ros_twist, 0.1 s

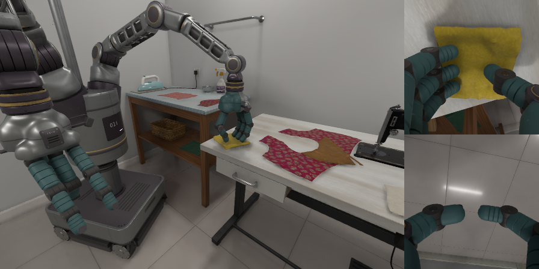R 478 -567 181, 0 -1 -100, 96 -28 0, 20, tips 0 -26 208, 37 164 206, 0 23 211, -37 164 206. L 858 33 134, 1 0 -100, -77 -64 0, 43, tips 0 37 231, 37 -35 235, 0 -35 234, -37 -35 234. Camera 943 -834 514, -25 88 -39, 96 27 -2

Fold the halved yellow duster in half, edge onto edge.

right_twist: {linear: {x: 0.000, y: 0.000, z: 0.000}, angular: {x: 0.00, y: 0.00, z: 0.00}}
right_gripper: {position: 0.021}
right_thumb: {thumb_x: 0.000, thumb_y: 0.000, thumb_z: 0.000}
right_index: {index_x: 0.000, index_y: 0.000, index_z: 0.000}
right_middle: {middle_x: 0.000, middle_y: 0.000, middle_z: 0.000}
right_ring: {ring_x: 0.000, ring_y: 0.000, ring_z: 0.000}
left_twist: {linear: {x: -0.044, y: -0.058, z: 0.000}, angular: {x: -0.08, y: -0.02, z: 0.70}}
left_gripper: {position: 0.044}
left_thumb: {thumb_x: 0.000, thumb_y: 0.000, thumb_z: 0.000}
left_index: {index_x: 0.000, index_y: 0.000, index_z: 0.000}
left_middle: {middle_x: 0.000, middle_y: 0.000, middle_z: 0.000}
left_ring: {ring_x: 0.000, ring_y: 0.000, ring_z: 0.000}
